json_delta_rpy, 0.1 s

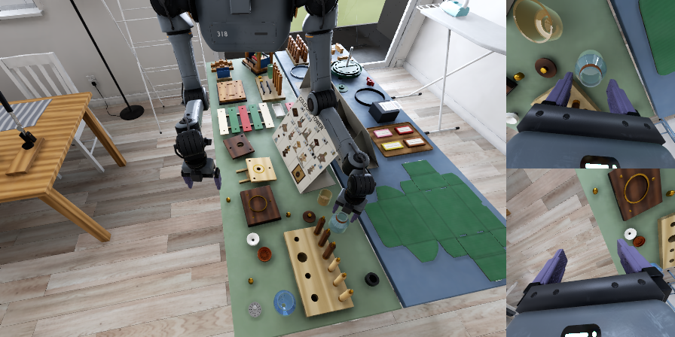R 480 -122 288, 0 0 -100, 0 100 0, 94. L 475 414 115, 0 0 -100, 50 87 0, 64. Base. Camera 944 114 974, -62 -8 -78, -8 100 -3

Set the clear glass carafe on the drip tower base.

{"left": {"position": {"x": 0.0, "y": -0.3, "z": -9.9}}}
